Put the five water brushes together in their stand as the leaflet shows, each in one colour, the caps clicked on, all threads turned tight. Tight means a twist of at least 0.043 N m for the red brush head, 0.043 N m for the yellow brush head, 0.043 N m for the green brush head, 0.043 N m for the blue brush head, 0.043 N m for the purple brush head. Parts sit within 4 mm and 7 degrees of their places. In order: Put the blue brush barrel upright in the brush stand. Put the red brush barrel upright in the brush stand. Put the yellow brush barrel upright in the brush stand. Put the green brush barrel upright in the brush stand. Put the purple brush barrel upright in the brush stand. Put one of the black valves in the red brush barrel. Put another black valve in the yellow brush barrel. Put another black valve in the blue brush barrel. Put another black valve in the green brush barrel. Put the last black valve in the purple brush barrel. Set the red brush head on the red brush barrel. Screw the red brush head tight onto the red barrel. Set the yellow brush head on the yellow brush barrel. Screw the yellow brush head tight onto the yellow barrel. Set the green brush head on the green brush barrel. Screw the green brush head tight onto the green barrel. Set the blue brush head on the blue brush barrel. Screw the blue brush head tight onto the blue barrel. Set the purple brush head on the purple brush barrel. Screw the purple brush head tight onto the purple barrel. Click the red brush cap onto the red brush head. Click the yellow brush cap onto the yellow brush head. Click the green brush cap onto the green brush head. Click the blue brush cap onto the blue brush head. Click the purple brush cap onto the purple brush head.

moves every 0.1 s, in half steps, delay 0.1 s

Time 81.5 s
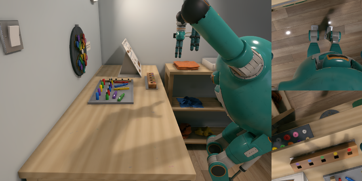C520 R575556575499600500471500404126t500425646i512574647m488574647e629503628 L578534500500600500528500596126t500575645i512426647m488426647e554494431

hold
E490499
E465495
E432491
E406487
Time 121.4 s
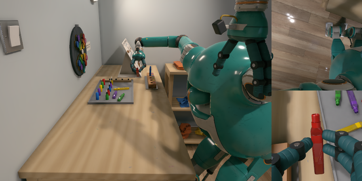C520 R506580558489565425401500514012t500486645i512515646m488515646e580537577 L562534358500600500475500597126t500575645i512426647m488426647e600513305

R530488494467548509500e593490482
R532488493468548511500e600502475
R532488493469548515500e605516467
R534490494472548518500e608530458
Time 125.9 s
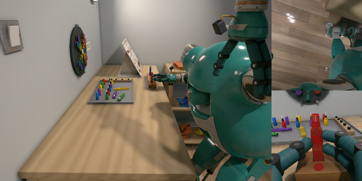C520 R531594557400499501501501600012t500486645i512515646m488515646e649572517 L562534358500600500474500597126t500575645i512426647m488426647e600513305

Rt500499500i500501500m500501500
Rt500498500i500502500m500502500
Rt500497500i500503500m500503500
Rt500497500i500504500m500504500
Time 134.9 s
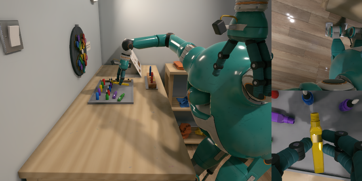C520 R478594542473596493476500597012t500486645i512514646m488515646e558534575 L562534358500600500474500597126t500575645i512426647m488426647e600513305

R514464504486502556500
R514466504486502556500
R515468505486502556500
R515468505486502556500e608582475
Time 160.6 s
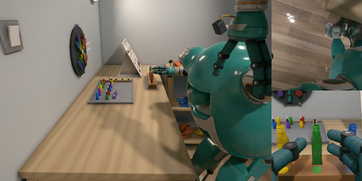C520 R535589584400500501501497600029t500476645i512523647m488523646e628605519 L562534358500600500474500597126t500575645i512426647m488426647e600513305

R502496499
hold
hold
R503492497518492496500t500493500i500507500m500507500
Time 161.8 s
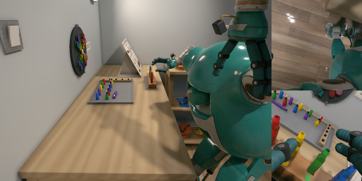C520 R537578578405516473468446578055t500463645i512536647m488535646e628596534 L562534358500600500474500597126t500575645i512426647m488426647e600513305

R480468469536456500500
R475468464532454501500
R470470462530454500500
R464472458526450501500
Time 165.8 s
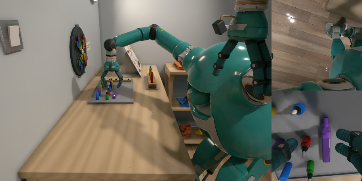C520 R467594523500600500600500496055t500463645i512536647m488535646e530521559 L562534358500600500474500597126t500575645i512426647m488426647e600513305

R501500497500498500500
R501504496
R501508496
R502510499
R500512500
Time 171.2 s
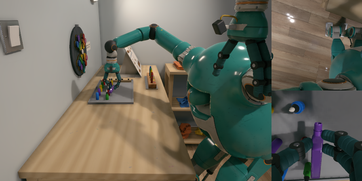C520 R468594522499600505600501501011t500486645i512514646m488514646e530520559 L562534358500600500474500597126t500575645i512426647m488426647e600513305

R529476492541464513500
R523478492542464517500
R516476490541466521500
R510470486539466527500
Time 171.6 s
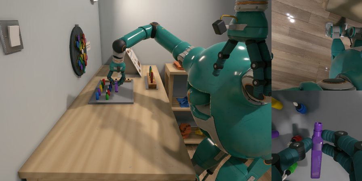C520 R473589521484593532596507528011t500486645i512514646m488514646e530518558 L562534358500600500474500597126t500575645i512426647m488426647e600513305

R506462481534466530500
R501454478530468536500
R494444477525474542500
R486432479521480548500
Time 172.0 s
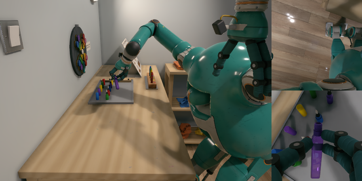C520 R473579517453575546582519553011t500486645i512514646m488514646e530514555 L562534358500600500474500597126t500575645i512426647m488426647e600513305

R476420485516488552500
R468412492510496554500e499496498
R465406497505502556500e500498500
R468402501499504558500e504494499
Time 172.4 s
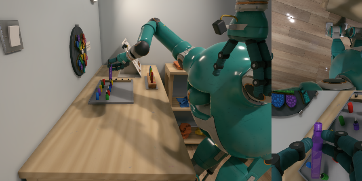C520 R467561514426546549567542562011t500486645i512514646m488514646e530512554 L562534358500600500474500597126t500575645i512426647m488426647e600513305

R471398495495502559500e506490498
R476398492493500558500e504494499
R483398489492496556500
R491396486490492556500
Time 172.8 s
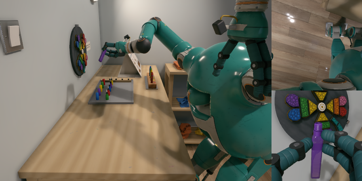C520 R461538513414513549543569559011t500486645i512514646m488514646e531510554 L562534358500600500474500597126t500575645i512426647m488426647e599513305

R500396487488492557500
R507396491488494557500
R518396498488494557500
R527398505490494556500
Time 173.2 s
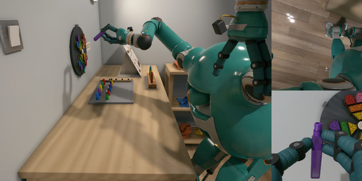C520 R462514511413479545508584553011t500486645i512514646m488514646e532511555 L562534358500600500474500597126t500575645i512426647m488426647e599513305

R536402513492496556500
R546406518492498556500
R555410523493500553500
R560416526495502551500
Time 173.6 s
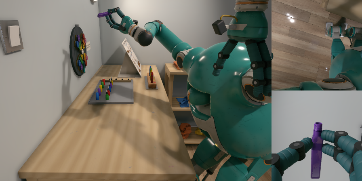C520 R471493514427449545471583548011t500486645i512514646m488514646e534515559 L562534358500600500475500597126t500575645i512426647m488426647e599513305

R566422530496504550500
R571426532496504550500
R575434537498506547500e502554523
R579442542500508547500t500514494m500487494e504562524
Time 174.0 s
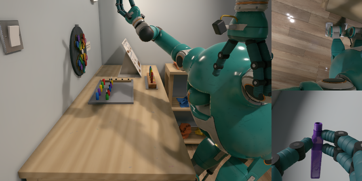C520 R487475521450428548444569546011t500486645i512514646m488514646e534524564 L562534358500600500474500597126t500575645i512426647m488426647e599513305

R582454547503512545500
R585464555508516546500
R578474566509522543500
R567482576510530541500
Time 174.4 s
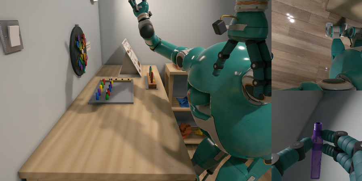C520 R505466532481415549430547554011t500486645i512514646m488514646e536541569 L562534358500600500474500597126t500575645i512426647m488426647e600513305

R553486590511538536500e536586513
R543488599512542534500e542572511
R545492597517544530500e545562507
R551498590523546528500e549558506
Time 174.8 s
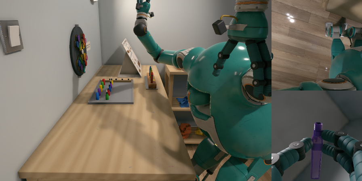C520 R518463551518411542439523576011t500486645i512514646m488514646e543560572 L562534358500600500474500597126t500575645i512426647m488426647e600513305

R558508579530542524500e557554505
R561518565536538519500e568544508
R560528551544534510500e584534509
R556536538547530502500e592520508
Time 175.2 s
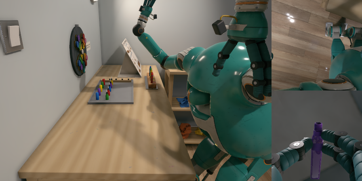C520 R531465566540409511464495593011t500486645i512514646m488514646e555571573 L562534358500600500474500597126t500575645i512426647m488426647e600513305

R543546527548526492500e604510506
R528550520546522481500
R510552518542520468500
R495552517535518460500
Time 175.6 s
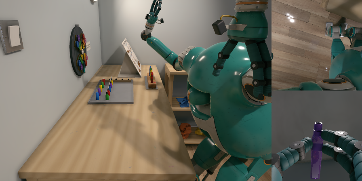C520 R539475571529409472480465592011t500486645i512514646m488514646e577574574 L562534358500600500474500597126t500575645i512426647m488426647e600513305

R479552520526518455500
R467554522521518450500
R465564527516518448500
R467572533510518445500
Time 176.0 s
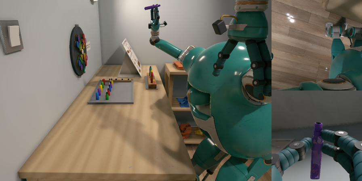C520 R533487575492412453477456587011t500486645i512514646m488514646e597569572 L562534358500600500474500597126t500575645i512426647m488426647e600513305

R469578538507520447500
R472582542505520447500
R477590544502520446500
R485586541500518451500
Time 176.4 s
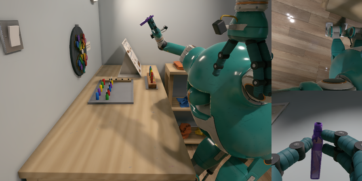C520 R525505583452425454473463589011t500486645i512514646m488514646e612561568 L562534358500600500474500597126t500575645i512426647m488426647e600513305

R494550525499512473500
R497516510
hold
hold
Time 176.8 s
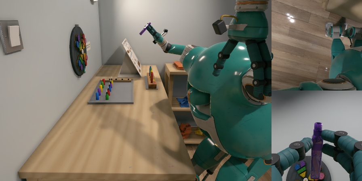C520 R524514588437435459474468591011t500486645i512514646m488514646e618556565 L562534358500600500474500597126t500575645i512426647m488426647e600513305

hold
R501506502501500496500
R500542519498508482500
R503580537494516466500
R505598545494520458500
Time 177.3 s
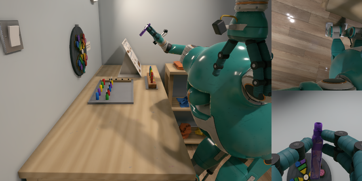C520 R523518590432438460474470592011t500486645i512514646m488514646e620554564 L562534358500600500474500597126t500575645i512426647m488426647e600513305

R507598544493520456500
R511600543492518458500
R517600541490518461500
R522598539491520463500
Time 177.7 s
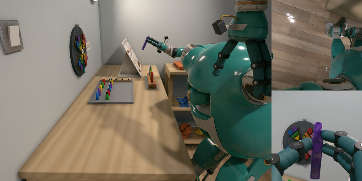C520 R524540599412461475480483596011t500486645i512514646m488514646e626548560 L562534358500600500474500597126t500575645i512426647m488426647e600513305

R526596538492520465500
R527594535491518467500
R526590531491518469500
R521580524493516475500
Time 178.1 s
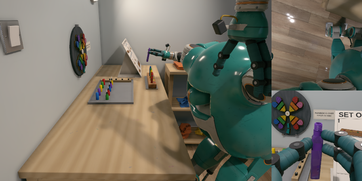C520 R529561608402483490491494599011t500486645i512514646m488514646e629544558 L562534358500600500474500597126t500575645i512426647m488426647e600513305

R515568518495512480500
R506552511495508487500
R496536506497504491500
R494518502
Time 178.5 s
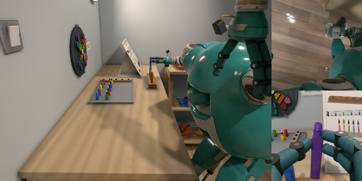C520 R533576612400498500500499600011t500486645i512514646m488514646e629544557 L562534358500600500474500597126t500575645i512426647m488426647e600513305

hold
R500500500
hold
R500500500502502499500
R500502500506502500500
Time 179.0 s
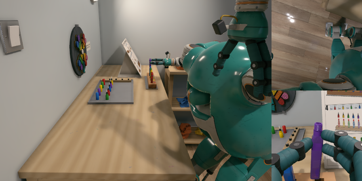C520 R532579612400500500500500600011t500486645i512514646m488514646e628544558 L562534358500600500474500597126t500575645i512426647m488426647e600513305

R500502500511500500500
R498504501513500502500
R498504501513500502500
R500506500e497504503
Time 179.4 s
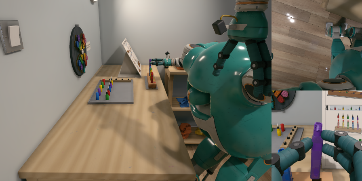C520 R532579612400500501501493600011t500486645i512514646m488514646e629546557 L562534358500600500474500597126t500575645i512426647m488426647e600513305

R500510500503500501500e495498504
R499512498e495500504
R499512498
R500512500
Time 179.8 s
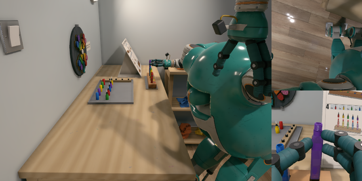C520 R532581612400499501501489599011t500486645i512514646m488514646e628546558 L562534358500600500474500597126t500575645i512426647m488426647e600513305

R500512500
R500512500
R500512500
R500512500
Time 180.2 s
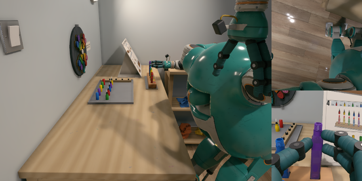C520 R532584612400499501501489599011t500486645i512514646m488514646e628548558 L562534358500600500474500597126t500575645i512426647m488426647e599513305

R500510500
R500510500
R500512500e495498504
R500512500e492494507
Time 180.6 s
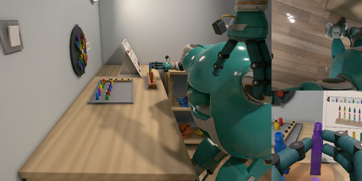C520 R532586612400499501501489599011t500486645i512514646m488514646e627550559 L562534358500600500474500597126t500575645i512426647m488426647e599513305

R500512500e492496507
R501512502
R500512500
R500510500
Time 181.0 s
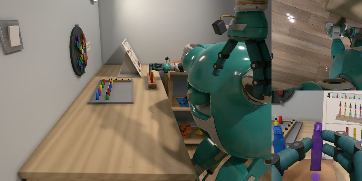C520 R532589612400499501501489599011t500486645i512514646m488514646e626549560 L562534358500600500475500597126t500575645i512426647m488426647e600513305

R500510500
hold
R500504500
hold
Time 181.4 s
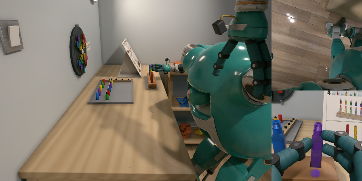C520 R532591612400499501501489599011t500486645i512514646m488514646e626550560 L562534358500600500474500597126t500575645i512426647m488426647e600513305

R500500500
hold
hold
hold
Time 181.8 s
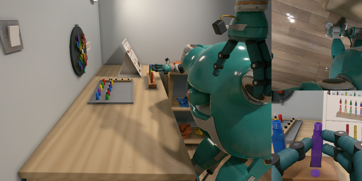C520 R532590613400499501501489599011t500486645i512514646m488514646e626550560 L562534358500600500474500597126t500575645i512426647m488426647e600513305

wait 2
Rt500513495
Rt500506498i500495498m500494498
Rt500500499i500501500m500501500
Rt500499500i500502500m500502500
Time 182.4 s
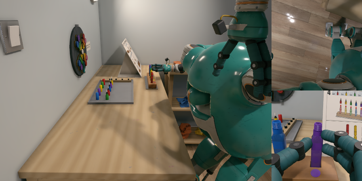C520 R532590612400499501501489599012t500485645i512514646m488514646e626550560 L562534358500600500474500597126t500575645i512426647m488426647e600513305

Rt500498500i500503500m500503500
Rt500497500i500503500m500503500
Rt500493500i500506500m500506500
hold
Rt500495500m500504500
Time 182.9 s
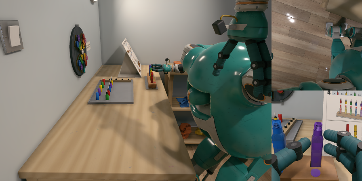C520 R532591612400499501501489599021t500481645i512519646m488519646e626550560 L562534358500600500474500597126t500575645i512426647m488426647e600513305

hold
Ri500501500
R506496500
R515492499
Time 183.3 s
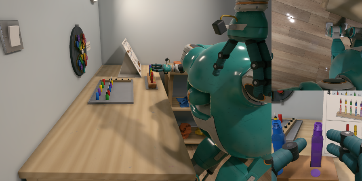C520 R532591612400499501501489599029t500476645i512522646m488522646e626550560 L562534358500600500474500597126t500575645i512426647m488426647e600513305

R521482499
R522472501
R515470501
R506472500
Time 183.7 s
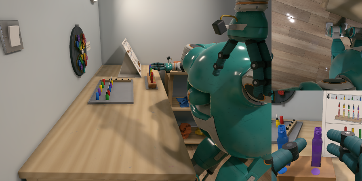C520 R535587612400499501501489599029t500476645i512523646m488522646e628547559 L562534358500600500474500597126t500575645i512426647m488426647e600513305

R502482499
R500492500
hold
hold
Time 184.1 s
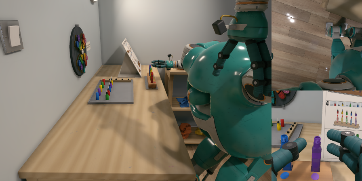C520 R536583612400499501501489599029t500476645i512523646m488522646e628544558 L562534358500600500474500597126t500575645i512426647m488426647e600513305

hold
Rt500497501i500504501m500504501
Rt500484505i500517504m500517504
Rt500469505i500535504m500530504
Rt500457499i500539500m500542499
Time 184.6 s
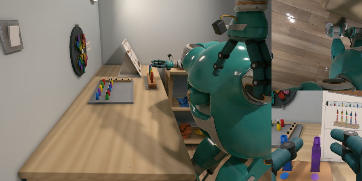C520 R536583612400499501501489599050t500466649i512533650m488533649e628544558 L562534358500600500474500597126t500575645i512426647m488426647e600513305

Ri500534496
Rt500481496m500522496
Rt500490497
Rt500494498
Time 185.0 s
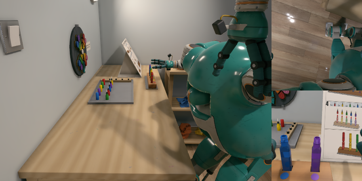C520 R536583612400499501501489599126t500428647i512572647m488571647e628544558 L562534358500600500474500597126t500575645i512426647m488426647e600513305

Rt500497499
Rt500501500m500499500
R496494495500504500500t500511501i500491500m500491500
R489486487500508500500t500513500i500489500m500488500
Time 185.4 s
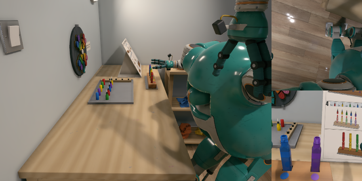C520 R536583612400499501501489599126t500426646i512573647m488573647e628544558 L562534358500600500474500597126t500575645i512426647m488426647e600513305

R484472478500514500500t500511499i500490499m500490499
R482454472500520500500t500507499i500490499m500490499
R483438470499526498500t500506500i500489500m500489500
R484426467497532499500t500506500i500488500m500488500
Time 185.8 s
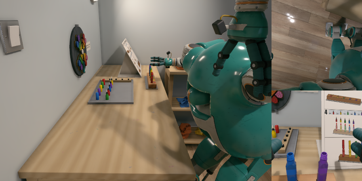C520 R533575608401499514514490599101t500440645i512558647m488558647e634540553 L562534358500600500474500597126t500575645i512426647m488426647e600513305

R487424469498532494500t500506500i500488500m500488500
R489432470495532487500t500507500i500488496m500488495
R489440474491530482500t500507500i500488490m500488490
R488444477490530478500t500508500i500487485m500487485
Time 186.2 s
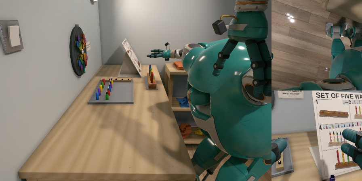C520 R530560602407507537536491593077t500448646i512542644m488541644e643538540 L562534358500600500474500597126t500575645i512426647m488426647e600513305

R488448479490530478500t500509496i500489488m500489489
R491450480488530479500t500509492i500490494m500490494e493528515
R491450482486530479500t500509489i500490498m500490498e478506535
R489452481484530480500t500512487i500488499m500488499e467486550
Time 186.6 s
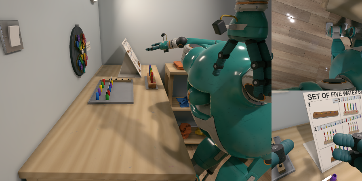C520 R528548598420524554554491584051t500460640i512527631m488527631e645543538 L562534358500600500475500597126t500575645i512426647m488426647e600513305

R487456481484530480500t500510492i500494500m500495500e455466558
R488456483484528480500t500508496i500495500m500495500e445448560
R483458483483528481500t500506499i500497500m500497500e433442564
R481464481481528481500t500505500e420438562
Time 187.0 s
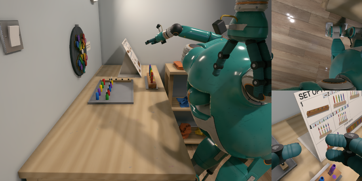C520 R526539594437542565569492572030t500472630i512519631m488519631e636537550 L562534358500600500475500597126t500575645i512426647m488426647e600513305

R474480481481530483500t500508500e409446562
R469498485481530483500e400462561
R469516490479528484500t500505500e397484557
R471528495478528486500t500500499i500499499m500499499e403500549
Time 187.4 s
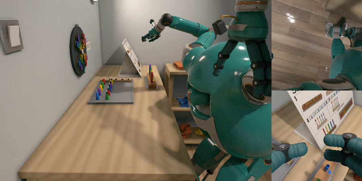C520 R520536590457559569582492557020t500480630i512517631m488517631e617526563 L562534358500600500474500597126t500575645i512426647m488426647e600513305

R476534498476528487500t500502498i500497499m500497499e406510541
R478538499476528487500t500501500i500499500m500499500e416512532
R479538501477528489500t500503499i500498499m500498499e433500520
R480538503477528489500t500501501i500501501m500501501e445490511
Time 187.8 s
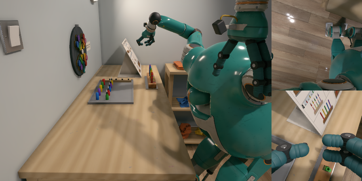C520 R515544589477574563591494541017t500482629i512515630m488515630e597527573 L562534358500600500474500597126t500575645i512426647m488426647e600513305

R482538502476528492500
R480540503476528493500m500502501
R480542505475526494500i500501500
R482542504475526496500
